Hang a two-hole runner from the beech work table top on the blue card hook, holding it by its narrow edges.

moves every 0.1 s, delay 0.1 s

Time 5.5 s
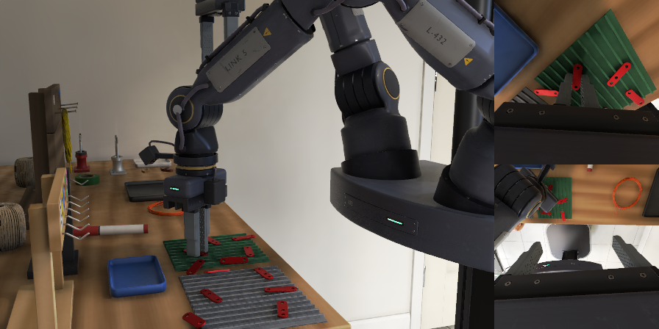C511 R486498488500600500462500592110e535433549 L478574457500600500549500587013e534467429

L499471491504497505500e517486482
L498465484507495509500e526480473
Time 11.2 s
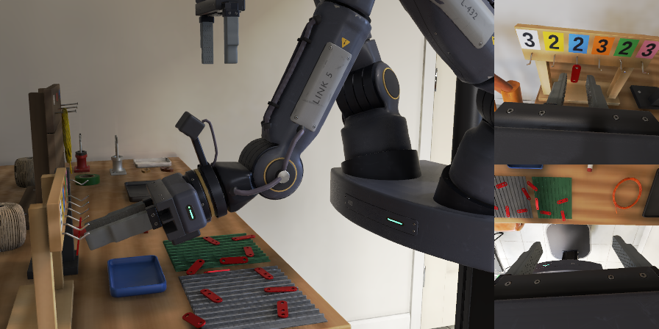C511 R486498488500600500462500592110e535433549 L451548401408530474473501596034e540461423

hold
hold
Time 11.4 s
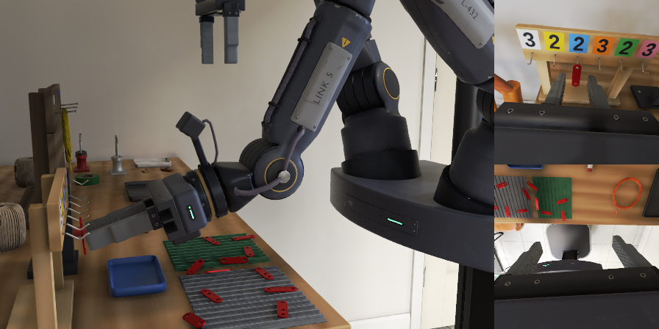C511 R486498488500600500462500592110e535433549 L451548400408530474473501596034e540461423

L505498502
L511497503
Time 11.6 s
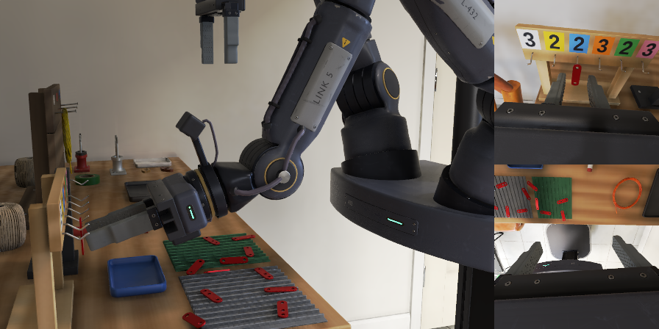C511 R486498488500600500462500592110e535433549 L451548400408530474473501596034e540461423

L520494506
L528491508
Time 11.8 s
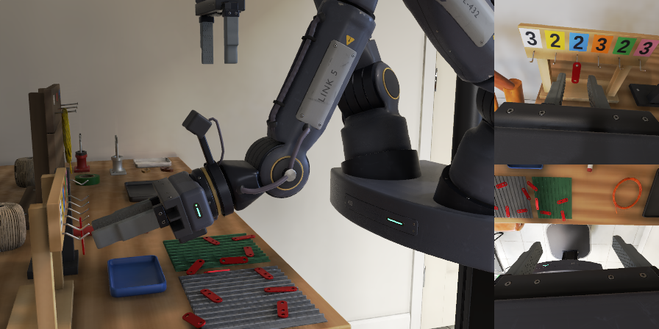C511 R486498488500600500462500592110e535433549 L454548401408530474473501596034e541460423

L535486510
L538482510
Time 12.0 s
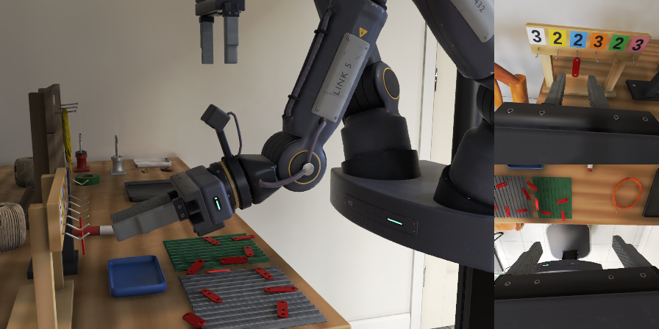C511 R486498488500600500462500592110e535433549 L460546403408530474473501596034e544457423

L538480511
L533480510
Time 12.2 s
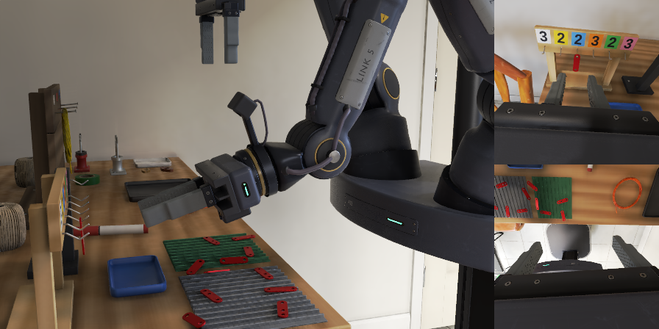C511 R486498488500600500462500592110e535433549 L468542405408530474473501596034e549452423

L525484507
L517488505
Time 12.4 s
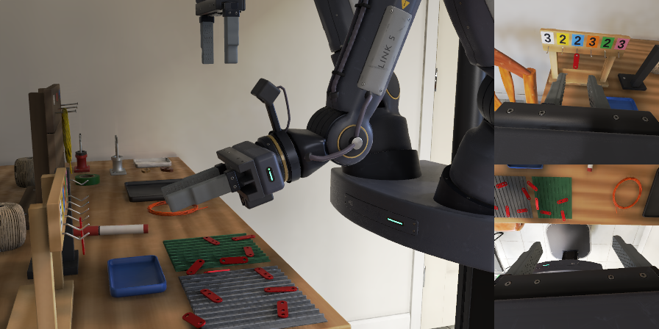C511 R486498488500600500462500592110e535433549 L475538407408530474473501596034e554448424

L508494503
hold
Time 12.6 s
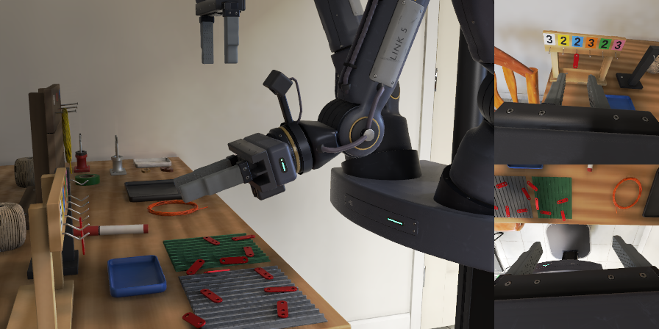C511 R486498488500600500462500592110e535433549 L478536408408530474473501596034e558445424

hold
L501499500
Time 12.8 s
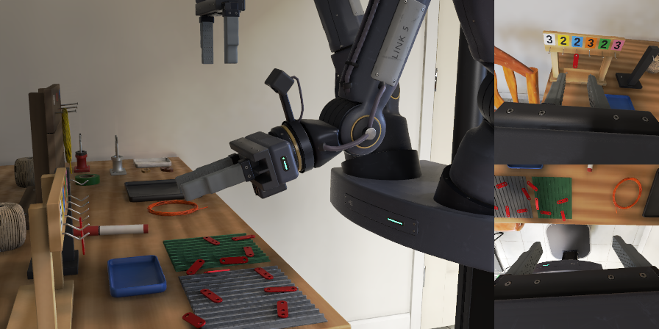C511 R486498488500600500462500592110e535433549 L478536408408530474473501596034e558445424

hold
hold
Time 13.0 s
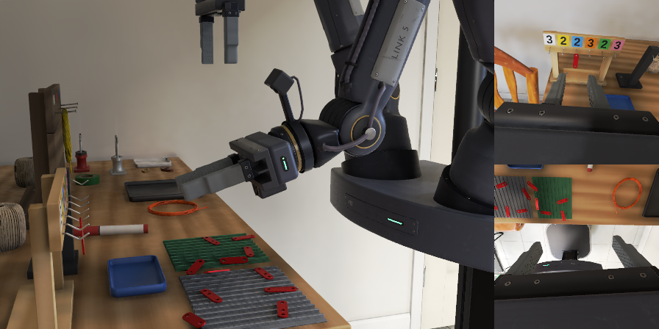C511 R486498488500600500462500592110e535433549 L478536408408530474473501596034e558445424

hold
hold
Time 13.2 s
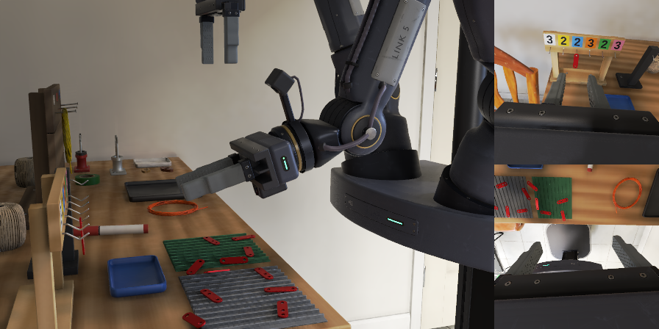C511 R486498488500600500462500592110e535433549 L478536408408530474473501596034e558445424

hold
hold
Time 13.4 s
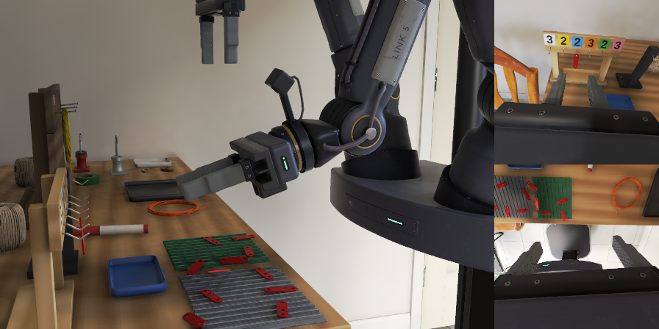C511 R486498488500600500462500592110e535433549 L478536408408530474473501596034e558445424

done
